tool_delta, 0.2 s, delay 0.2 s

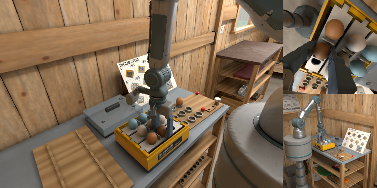R 49 479 537, 1 100 0, -81 1 59, 41. Base. Camera 1420, -2 49 87, 100 5 0

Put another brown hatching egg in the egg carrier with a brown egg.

R500500502500500500498 B500500500
